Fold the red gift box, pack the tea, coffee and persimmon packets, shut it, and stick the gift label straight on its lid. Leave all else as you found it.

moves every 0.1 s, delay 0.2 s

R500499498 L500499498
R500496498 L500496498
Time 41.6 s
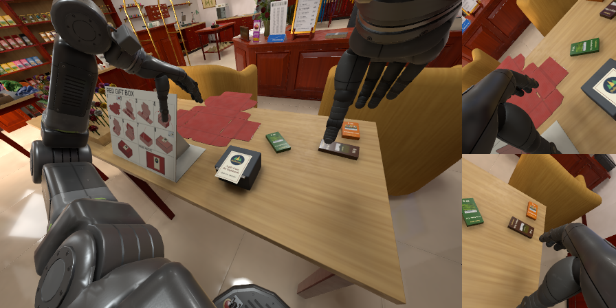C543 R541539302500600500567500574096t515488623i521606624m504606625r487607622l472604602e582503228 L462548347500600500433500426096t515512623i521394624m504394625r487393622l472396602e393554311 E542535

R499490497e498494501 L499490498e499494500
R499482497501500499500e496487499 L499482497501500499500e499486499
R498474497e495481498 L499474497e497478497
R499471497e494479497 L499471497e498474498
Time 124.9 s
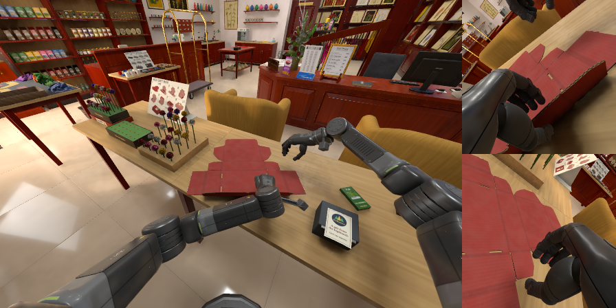C540 R570618381489599509422486561031t515524624i521570625m504570626r488571622l473572610e606574288 L538638347500596529478528407032t515477624i521430625m504430626r488430622l473428609e456611292 E502538

R501498483500503500500 L498499486500503500500 B510489514
R503499482500503500500 L499499485500503500500 B510488514
R502499482500503500500 L498499485500503500500 B510488514
R501498480500503500500 L498499484500503500500 B511487515
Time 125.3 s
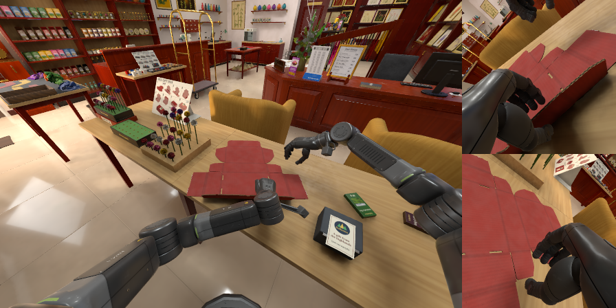C540 R571618375490599509425486564031t515523624i521570625m504570626r488571622l473572610e613575282 L538638342501596529475528407032t515477624i521430625m504430626r488430622l473428609e454613290 E502538

R501499479500503500500 L498499484500503500500e494501499 B512487515
R500499480500503500500 L497499484500503500500 B512487515
R502499480499503500500e514494483 L498499485500504500500 B512487515
R500498479499503500500 L497499483500504500500 B512486516
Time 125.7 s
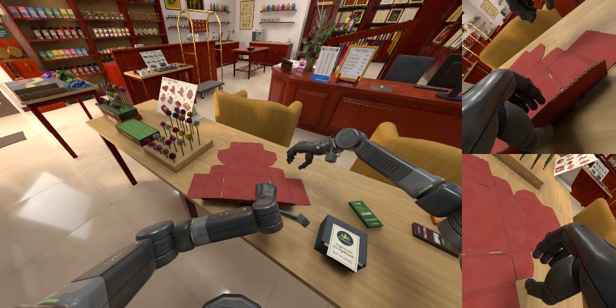C540 R572618368490599510428486568031t515524624i521570625m504570626r488571622l473572610e619575275 L537638337502596529471528409032t515477624i521430625m504430626r488430622l473428609e451615289 E502538

R500498478500503500500 L496499483500503500500 B512486517
R501499479500503500500 L497499483500503500500 B512487516
R501499479500503500500 L497499483500503500500 B511487516
R499498479500504500500 L496499484500504500500 B511487516
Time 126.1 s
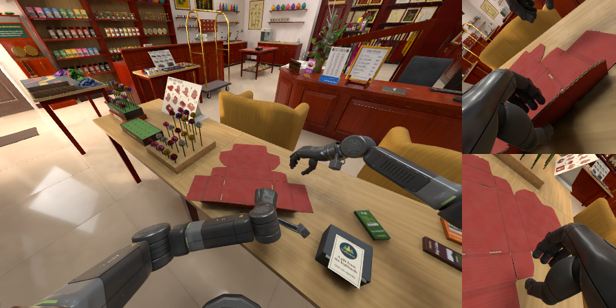C540 R572618360490599510431486571031t515523624i521570625m504570626r488571622l473572610e624573268 L536638330503596529467528410032t515477624i521430625m504430626r488430622l473428609e448616288 E502538

R499499478500504500500 L496499484500504500500 B512486516
R500499480500503500500 L496499484500503500500 B512487515
R499499482500503500500 L497499485499503500500 B511487515
R498499482500503500500 L496499485499503500500 B510488514
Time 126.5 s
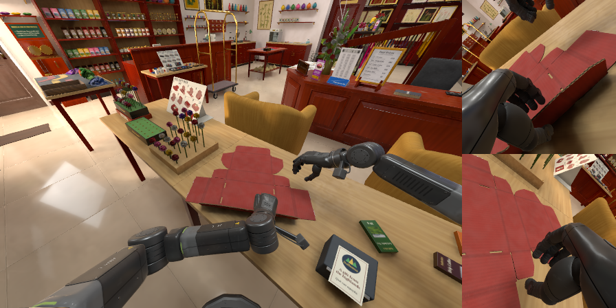C540 R573618352491599511434486574031t515524624i521570625m504570626r488571622l473572610e628571261 L535638324505596529462529412032t515477624i521430625m504430626r488430622l473428609e446618287 E502538

R498498481500503500500 L495499486500503500500e494500500 B510488514
R498499481 L495499485500503500500 B510489514
R498499483500502500500 L496499487 B510489513
R499499485500503500500 L497499488500502500500 B509490512
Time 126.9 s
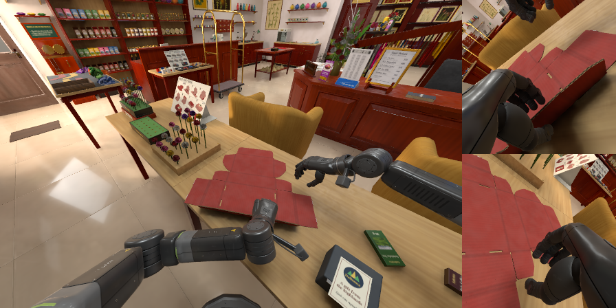C540 R573618345491599511437486577031t515523624i521570625m504570626r488571622l473572610e631570255 L534638319506596528459528413032t515477624i521430625m504430626r488430622l473428609e443619286 E502538

R498498486 L497499489500502500500 B508491511
R498499486499502500500 L496499490500503500500 B507491510
R497499487499502500500 L496499490 B507492509
R499499489500502500500 L497499491500502500500 B507493509
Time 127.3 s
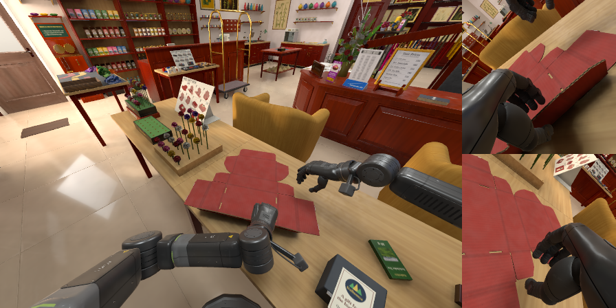C540 R572618339491599512440486579031t515524624i521570625m504570626r488571622l473572610e633568250 L533638314507596528456528414032t515477624i521430625m504430626r488430622l473428609e442619285 E502538

R499499491 L498499492 B506494508
R498499492500501500500 L496500494500502500500 B505494506
R498499492 L497500494 B504495505
R498498493500501500500 L498499495 B503496504
